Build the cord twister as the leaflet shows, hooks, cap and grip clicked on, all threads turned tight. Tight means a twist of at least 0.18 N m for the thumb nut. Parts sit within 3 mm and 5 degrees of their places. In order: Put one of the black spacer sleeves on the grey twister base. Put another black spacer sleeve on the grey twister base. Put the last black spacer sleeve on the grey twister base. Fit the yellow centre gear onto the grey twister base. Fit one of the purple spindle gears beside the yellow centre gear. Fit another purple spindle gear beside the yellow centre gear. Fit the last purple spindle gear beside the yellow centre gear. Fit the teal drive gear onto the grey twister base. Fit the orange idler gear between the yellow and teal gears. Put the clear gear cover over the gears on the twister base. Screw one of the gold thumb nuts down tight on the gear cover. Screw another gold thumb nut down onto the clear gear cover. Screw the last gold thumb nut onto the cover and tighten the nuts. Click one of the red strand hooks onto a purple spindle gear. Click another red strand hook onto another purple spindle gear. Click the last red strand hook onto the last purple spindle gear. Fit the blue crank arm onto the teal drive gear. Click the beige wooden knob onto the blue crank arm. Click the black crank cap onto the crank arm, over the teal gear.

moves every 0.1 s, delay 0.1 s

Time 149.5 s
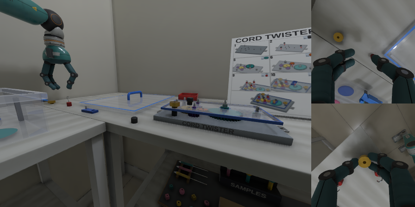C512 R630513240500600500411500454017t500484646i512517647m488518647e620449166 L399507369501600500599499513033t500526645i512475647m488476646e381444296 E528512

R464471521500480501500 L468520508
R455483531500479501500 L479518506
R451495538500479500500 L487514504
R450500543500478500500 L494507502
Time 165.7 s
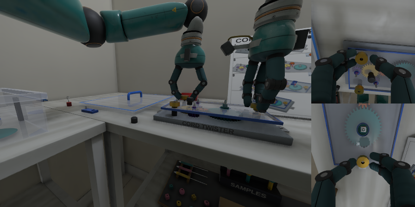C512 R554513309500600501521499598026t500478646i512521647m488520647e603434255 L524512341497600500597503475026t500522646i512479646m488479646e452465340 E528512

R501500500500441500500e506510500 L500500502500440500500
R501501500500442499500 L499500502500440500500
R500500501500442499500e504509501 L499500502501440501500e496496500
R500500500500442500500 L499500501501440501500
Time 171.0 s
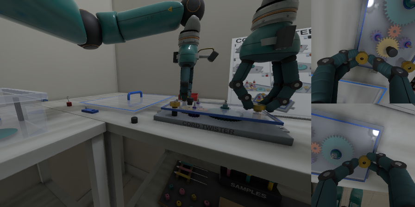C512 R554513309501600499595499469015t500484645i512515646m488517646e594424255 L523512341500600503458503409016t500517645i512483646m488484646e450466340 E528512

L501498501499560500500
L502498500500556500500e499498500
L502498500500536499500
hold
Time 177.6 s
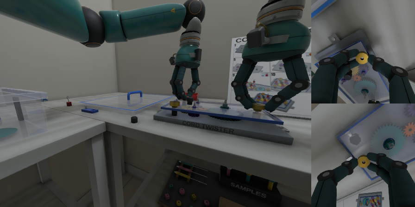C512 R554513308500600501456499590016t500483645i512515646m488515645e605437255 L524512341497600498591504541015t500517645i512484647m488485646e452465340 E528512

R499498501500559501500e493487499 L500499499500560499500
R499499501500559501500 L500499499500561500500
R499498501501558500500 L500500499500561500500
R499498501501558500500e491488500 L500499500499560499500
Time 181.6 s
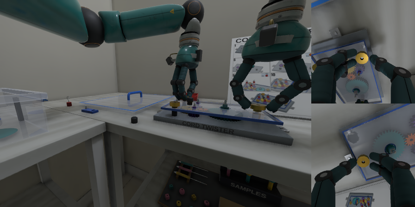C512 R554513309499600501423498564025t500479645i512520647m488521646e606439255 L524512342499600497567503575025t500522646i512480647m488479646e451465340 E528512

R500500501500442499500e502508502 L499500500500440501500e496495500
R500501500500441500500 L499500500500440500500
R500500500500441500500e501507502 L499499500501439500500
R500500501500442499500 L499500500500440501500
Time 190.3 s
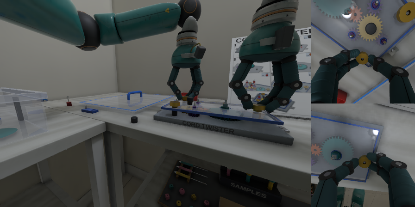C512 R554513309501600499597499474016t500483646i512515646m488518647e595425255 L523512341503600501401503484016t500518645i512485646m488485646e448467340 E528512

R500492499t500497499i500504499m500503499 L500500499500472500500i500497500m500497500
R501488498t500494500i500506500m500505500 L500501499500454501500t500501499
R508485492t500495500i500505500m500503500 L500501499500445501500t500500499
R518484484500499500500t500497500 L501500500501442500500
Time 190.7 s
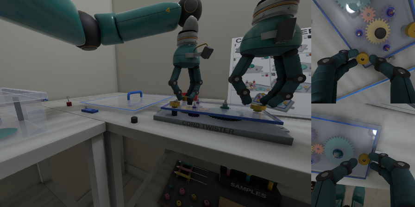C512 R554510309501600499596499474024t500479645i512520646m488521647e596424254 L523512341502600502415503448022t500520645i512482646m488482646e449467340 E528512

R530488473t500499500e532501468 L501500500501442500500t500499500e503495500
R539494464500499500500e542512460 L501500499500443500500t500500501i500499500m500499500
R544499460500499500500e543516453 L501500500500442500500t500501501i500498500
R544500460500498500500e536515450 L501500500500442501500
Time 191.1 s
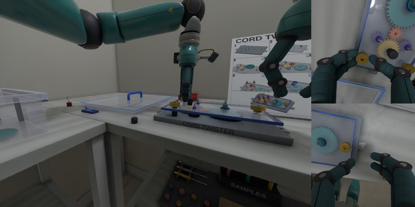C512 R565505298501600500597499475030t500476645i512523646m488523647e608425241 L524512341500600503482503402022t500520645i512482646m488481646e450466340 E528512

R543499460e533519447 L501499500500443501500
R543500459499498500500 L500500500501443500500
R544501459 L500500501501442500500t500501500m500499500
R543501460499499500500 L500500501500442500500i500499500
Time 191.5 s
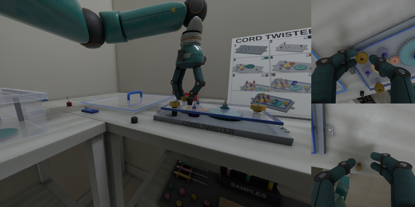C512 R584505281500600501597500478030t500476645i512523646m488523647e622432218 L524512341497600502562503422024t500521645i512480646m488480646e452466340 E528512

R544500460499499499500 L501500501500442501500
R543500460499498499500 L501500501500443501500
R543501460 L500500501501443500500
R542503461499499500500 L499500501501443500500e497496500
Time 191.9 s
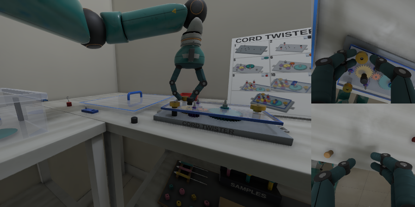C512 R604505262500600500598500480030t500476645i512523646m488523647e627444187 L524512341497600499600503505026t500522645i512479646m488479646e452466340 E528512

R536506467500499500500 L499500501500443500500
R528509473500498500500 L499500501500442500500
R520509482 L499500500500442501500
R512509489 L500500500500443501500
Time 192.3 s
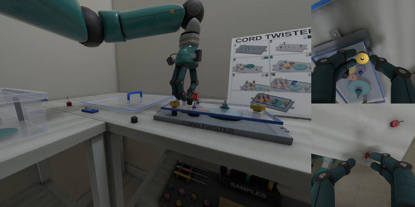C512 R617507249500600501598501482030t500476645i512523646m488523647e624450175 L524512341499600497570503571026t500522645i512479646m488479646e451465340 E528512

R506506495 L500500501500442500500
L499500500501442500500
L498500500500442500500e496496500
L499500500500443500500
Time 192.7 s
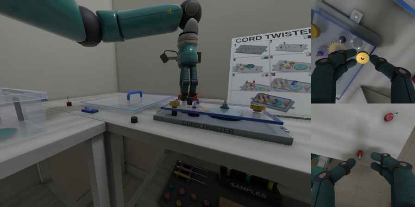C512 R621509246500600500598500482030t500476645i512523646m488523647e624452171 L524512341501600497483503598026t500522645i512479646m488479646e449464340 E528512

L500499500500443500500
L499500500500446501500
L499500500500466501500
L500500500500487500500
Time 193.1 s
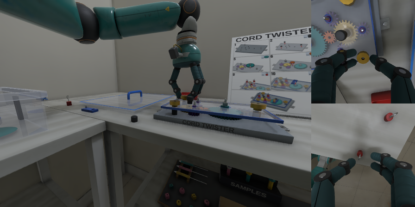C512 R621509246500600500598500482030t500476645i512523646m488523647e624452172 L523511341503600499422503563026t500522645i512479646m488479646e448463340 E528512

hold
hold
R494502500t500503500i500497500m500496500 L500500500500502500500t500496500i500503500m500504500
R489505500t500504499i500498500m500497499 L500500500500504500500t500495500i500504500m500505500
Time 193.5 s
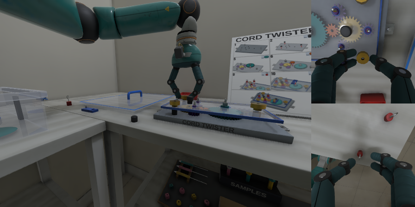C512 R621509246500600500598500482030t500476645i512523646m488523647e624452172 L523511341503600499416503554026t500522645i512479646m488479646e448462340 E528512

R492510500t500513496i500490498m500489497 L500500500500505500500t500495500i500504500
R497514500t500503499i500498499m500497499 L500500500500508500500t500501500i500504500m500505500
R500518500t500511496i500491497m500490497 L501500500500525500500t500501500i500504500m500505500
R500520500500499500500t500495502i500503501m500504501 L501500500500544500500i500505500m500499500e503500500
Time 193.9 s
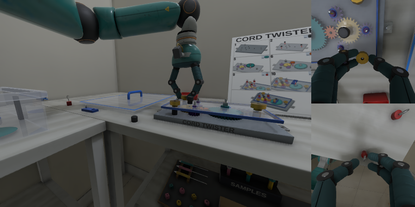C512 R618513246500600500598500482015t500485643i512517645m488516645e624452172 L523511341503600499420503560019t500519646i512483646m488483647e448463340 E528512

R500518500i500503502m500504502 L500500500500553500500t500498500i500500499m500501500
R500513499 L500500500500554500500t500486495i500508497m500508497
L500501500499554500500t500477490i500515494m500517493
R500502500 L501500500499555500500t500477489i500516493m500518492
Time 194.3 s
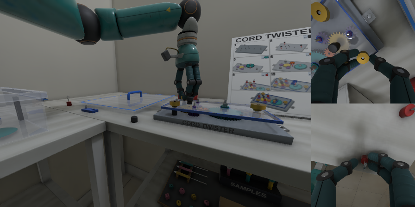C512 R618521246500600500599500483021t500480645i512519647m488519647e624452172 L524512341501600497488503599017t500519646i512484646m488485647e449464340 E528512

L501500500500555500500i500516493m500518492
R500500500 L501500500500555499500e503499500
L500500499500555499500i500516494
L500499499500555500500
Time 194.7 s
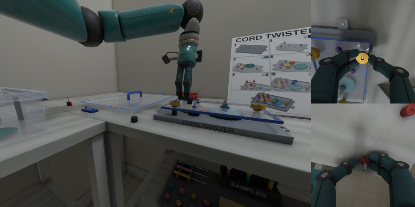C512 R617521246500600500599500483022t500480645i512519647m488519647e624452173 L524512341499600497555503583015t500518645i512485646m488485646e451464340 E528512

L500500499500555500500
L500500499499555500500
L500499499499555500500
L500500499500555499500
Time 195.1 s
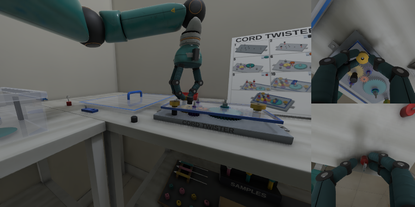C512 R618521246500600500599500483022t500480645i512519647m488519647e624452172 L524512341497600498598503518015t500518645i512485646m488485646e452465340 E528512

L500500499500554499500e499499500
L500499500499554500500
L500499500499555500500
L500500500500551499500
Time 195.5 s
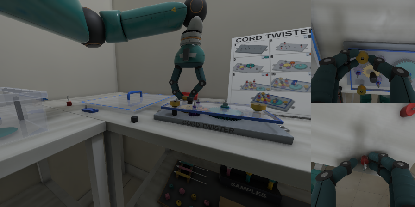C512 R618521246500600500599500483022t500480645i512519647m488519647e624452172 L524512341496600501575503434015t500518645i512485646m488485646e452466340 E528512

L500499500500533499500t500477490i500517493m500519492
Lt500474487i500520491m500522490
Lt500472485i500522490m500524489
L501500500500500500500t500470484i500523489m500525488
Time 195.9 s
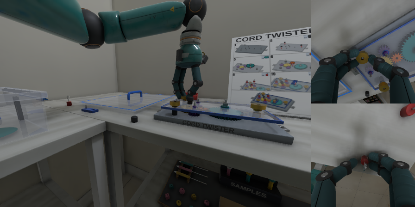C512 R618521246500600500599500483022t500480645i512519647m488519647e624452172 L524512341498600502544503410015t500518645i512485646m488485646e451466340 E528512

L501499500500503500500
L501499500500519500500
L501499500499537500500
L500499500499546500500e497499500
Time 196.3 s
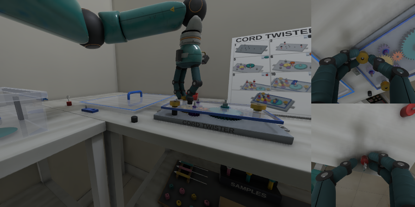C512 R618521246500600500599500483022t500480645i512519647m488519647e624452172 L524512341498600503527503404015t500517645i512485646m488486646e451466340 E528512

L500499500500544499500
L502499499500528499500t500471484i500524489m500521490
L502499499500511500500
hold
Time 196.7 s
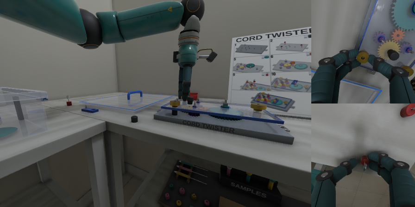C512 R618521246500600500599500483022t500480645i512519647m488519647e624452172 L523512341499600503478503402014t500517645i512484646m488489646e450466340 E528512

hold
L502499499499518499500
L502499499499537499500
L501499499500544500500
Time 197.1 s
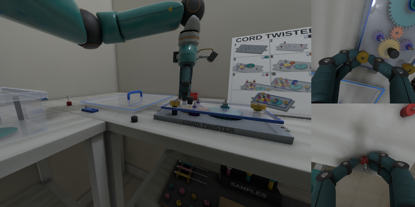C512 R618521246500600500599500483022t500480645i512519647m488519647e624452172 L523512341500600503467503406013t500517645i512484646m488488646e450466340 E528512

L501499499500542500500
L502499499499527500500
hold
hold
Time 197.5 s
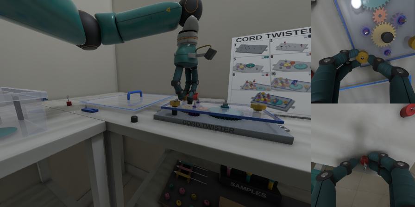C512 R618521246500600500599500483022t500480645i512519647m488519647e624452172 L523512341501600503424503436013t500516644i512484646m488489646e449467340 E528512

hold
L502499498500521499500e499498500
L501499498500537499500t500472485i500525488
L501499498499529500500
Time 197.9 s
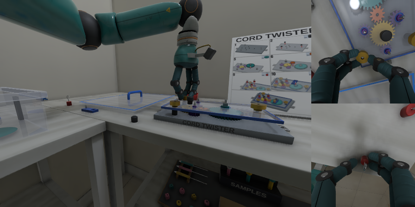C512 R618520246500600500599500483022t500480645i512519647m488519647e624452172 L523512341502600503412503452013t500516644i512484646m488489646e448467340 E528512

L502499498
hold
hold
Lt500485494i500514495m500509496
L502500498500499500500t500501500i500501500m500501500
